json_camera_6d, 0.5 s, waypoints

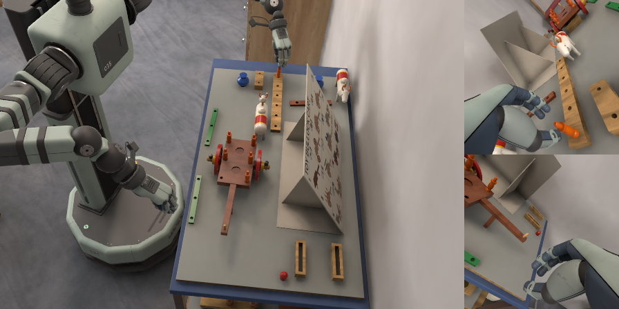R -172 132 1153, 6 65 76, 94 21 -25, 18, tips 13 24 105, 19 55 106, 5 54 106, -9 33 55. L 172 -337 1648, 4 76 65, -29 -61 74, 27, tips 12 -20 105, 20 -59 106, 5 -59 105, -8 -33 55. Base. Camera 1171, 2 -62 -78
{"right": {"position": [-0.172, 0.132, 1.153], "rotation": [0.322, -0.733, 0.599, 0.945, 0.207, -0.254], "gripper": 0.018, "thumb": [0.013, 0.024, 0.105], "index": [0.019, 0.055, 0.106], "middle": [0.005, 0.054, 0.106], "ring": [-0.009, 0.033, 0.055]}, "left": {"position": [0.172, -0.337, 1.648], "rotation": [-0.955, 0.222, -0.196, -0.293, -0.609, 0.737], "gripper": 0.027, "thumb": [0.012, -0.020, 0.105], "index": [0.020, -0.059, 0.106], "middle": [0.005, -0.059, 0.105], "ring": [-0.008, -0.033, 0.055]}, "base": [0.000, 0.000, 0.000]}

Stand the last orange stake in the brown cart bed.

{"right": {"position": [-0.172, 0.131, 1.153], "rotation": [0.322, -0.734, 0.598, 0.945, 0.207, -0.255], "gripper": 0.018, "thumb": [0.013, 0.024, 0.105], "index": [0.019, 0.055, 0.106], "middle": [0.004, 0.053, 0.106], "ring": [-0.009, 0.033, 0.056]}, "left": {"position": [0.172, -0.306, 1.680], "rotation": [-0.954, 0.225, -0.200, -0.298, -0.608, 0.736], "gripper": 0.027, "thumb": [0.012, -0.019, 0.105], "index": [0.020, -0.059, 0.106], "middle": [0.005, -0.059, 0.105], "ring": [-0.008, -0.034, 0.055]}, "base": [0.000, 0.000, 0.000]}
